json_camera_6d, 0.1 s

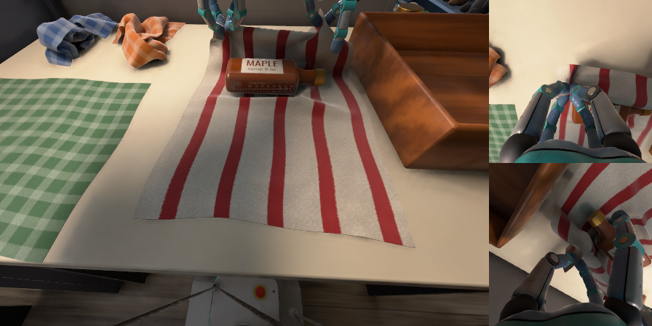R 138 -235 316, 1 49 87, -100 -4 3, 0, tips 0 3 120, 75 0 122, 0 16 121, -84 0 118. L -33 -244 340, 1 43 90, 73 -62 29, 5, tips 0 7 124, 8 0 123, 0 -11 123, -7 0 118. Base. Head 3 54. Camera 210, 0 -58 -81
{"right": {"position": [0.138, -0.235, 0.316], "rotation": [-0.052, 0.870, -0.491, -0.999, -0.041, 0.033], "gripper": 0.000, "thumb": [0.000, 0.003, 0.120], "index": [0.075, 0.000, 0.122], "middle": [0.000, 0.016, 0.121], "ring": [-0.084, 0.000, 0.118]}, "left": {"position": [-0.033, -0.244, 0.340], "rotation": [-0.683, -0.659, 0.317, 0.731, -0.620, 0.286], "gripper": 0.005, "thumb": [0.000, 0.007, 0.124], "index": [0.008, 0.000, 0.123], "middle": [0.000, -0.011, 0.123], "ring": [-0.007, 0.000, 0.118]}, "base": [0.000, 0.000, 0.000], "head": [0.051, 0.951]}

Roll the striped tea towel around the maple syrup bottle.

{"right": {"position": [0.137, -0.224, 0.308], "rotation": [-0.052, 0.878, -0.477, -0.999, -0.042, 0.032], "gripper": 0.000, "thumb": [0.000, 0.019, 0.107], "index": [0.075, 0.000, 0.121], "middle": [0.000, -0.012, 0.103], "ring": [-0.085, 0.000, 0.118]}, "left": {"position": [-0.033, -0.236, 0.330], "rotation": [-0.683, -0.671, 0.288, 0.731, -0.632, 0.259], "gripper": 0.000, "thumb": [0.000, -0.017, 0.106], "index": [-0.023, 0.000, 0.098], "middle": [0.000, 0.017, 0.101], "ring": [0.011, 0.000, 0.105]}, "base": [0.000, 0.000, 0.000], "head": [0.052, 0.951]}
